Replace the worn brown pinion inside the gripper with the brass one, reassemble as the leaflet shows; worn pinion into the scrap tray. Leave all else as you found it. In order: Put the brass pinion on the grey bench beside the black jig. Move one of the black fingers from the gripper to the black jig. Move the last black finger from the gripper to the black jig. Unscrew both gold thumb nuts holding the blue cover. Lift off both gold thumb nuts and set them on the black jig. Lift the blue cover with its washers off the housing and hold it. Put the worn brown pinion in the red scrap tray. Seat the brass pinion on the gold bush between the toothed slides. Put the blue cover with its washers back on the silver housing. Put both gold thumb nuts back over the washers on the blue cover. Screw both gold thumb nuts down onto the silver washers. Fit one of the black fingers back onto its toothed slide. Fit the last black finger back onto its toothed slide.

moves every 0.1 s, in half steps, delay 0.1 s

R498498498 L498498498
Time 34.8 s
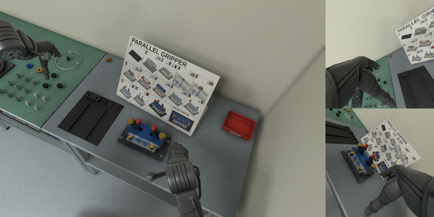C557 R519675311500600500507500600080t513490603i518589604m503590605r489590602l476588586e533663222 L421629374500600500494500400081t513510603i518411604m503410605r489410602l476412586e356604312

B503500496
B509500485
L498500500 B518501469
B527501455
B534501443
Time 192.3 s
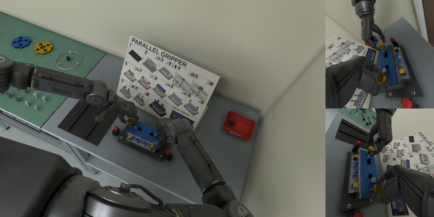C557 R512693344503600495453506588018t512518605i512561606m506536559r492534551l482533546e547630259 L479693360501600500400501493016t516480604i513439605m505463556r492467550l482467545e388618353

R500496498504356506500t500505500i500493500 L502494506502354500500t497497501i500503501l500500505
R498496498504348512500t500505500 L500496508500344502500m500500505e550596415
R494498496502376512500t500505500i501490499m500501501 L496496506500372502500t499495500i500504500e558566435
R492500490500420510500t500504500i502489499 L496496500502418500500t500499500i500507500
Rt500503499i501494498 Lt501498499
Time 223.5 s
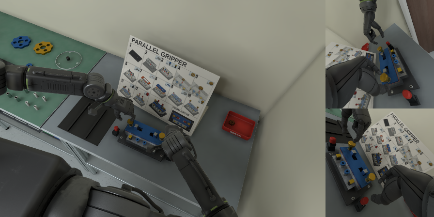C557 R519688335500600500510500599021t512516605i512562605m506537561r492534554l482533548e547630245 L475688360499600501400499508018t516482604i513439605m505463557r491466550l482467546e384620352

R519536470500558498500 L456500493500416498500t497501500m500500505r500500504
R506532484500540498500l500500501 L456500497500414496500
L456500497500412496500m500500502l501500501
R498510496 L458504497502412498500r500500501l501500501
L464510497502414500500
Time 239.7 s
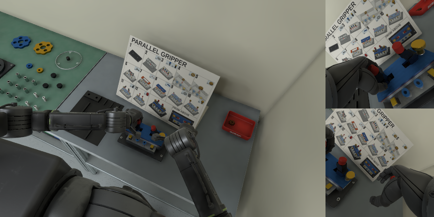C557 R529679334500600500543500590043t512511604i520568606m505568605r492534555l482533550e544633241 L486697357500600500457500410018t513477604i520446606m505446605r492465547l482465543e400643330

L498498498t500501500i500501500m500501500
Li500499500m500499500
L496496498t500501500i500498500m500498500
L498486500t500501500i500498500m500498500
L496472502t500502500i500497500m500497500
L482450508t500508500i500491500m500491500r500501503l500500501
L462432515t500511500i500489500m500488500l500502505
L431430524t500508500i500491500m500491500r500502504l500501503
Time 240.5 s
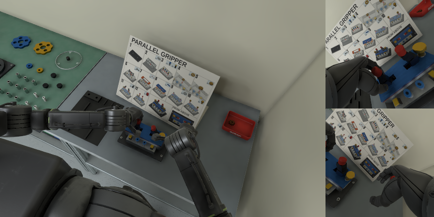C557 R529679334500600500543500590043t512511604i520568606m505568605r492534555l482533550e544633241 L485693358500600500457500410027t513481604i520441606m505441605r492465548l482465543e399642331

R496498500 L405438532r500500505e411480532
L391450535r500500504l501501502e399478530
L391460533l501501503e399476524
L411470526r500500502e420478514
L436480516
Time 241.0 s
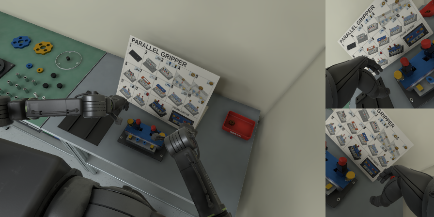C557 R529679334500600500543500590043t512511604i520568606m505568605r492534555l482533550e544633241 L469682364501600500457501410044t513489604i520433606m506432606r492466554l482467548e382639336

L462488509l500500501
hold
hold
hold
hold
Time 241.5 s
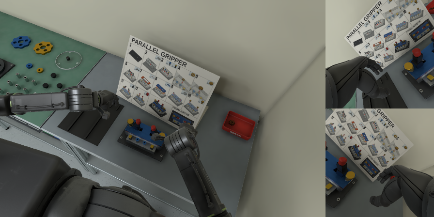C557 R529679334500600500543500590043t512511604i520568606m505568605r492534555l482533550e544633241 L461679366500600500457500410044t513489604i520433606m505432606r492466556l482467550e374637337

hold
hold
hold
hold
hold
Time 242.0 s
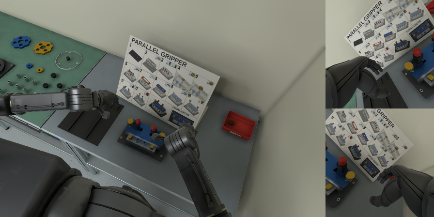C557 R529679334500600500543500590043t512511604i520568606m505568605r492534555l482533550e544633241 L461679366500600500457500410044t513489604i520433606m506432606r492466556l482467550e374637337

hold
hold
hold
hold
hold
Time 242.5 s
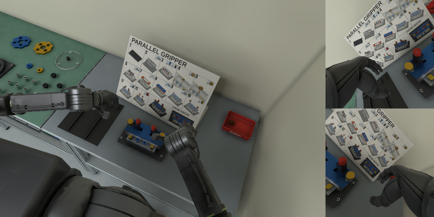C557 R529679334500600500543500590043t512511604i520568606m505568605r492534555l482533550e544633241 L461679366500600500457500410044t513489604i520433606m506432606r492466556l482467550e374637337

done
